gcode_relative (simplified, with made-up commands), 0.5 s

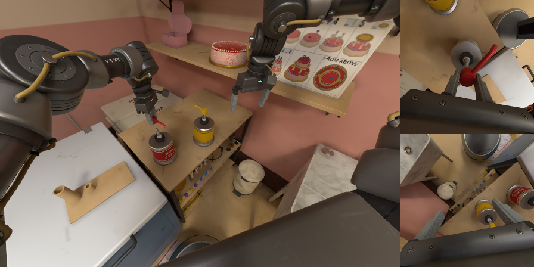R 481 -316 413, 0 0 -100, 0 100 0, 110. L 649 51 298, 0 0 -100, -92 40 1, 32. Camera 127 -25 707, 66 -20 -73, -29 -96 0

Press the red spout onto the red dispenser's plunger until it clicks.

T2 G91 G1 X2.5 Y-4.7 Z-7.5 A0.0 B-0.1 C-0.3 S24.9
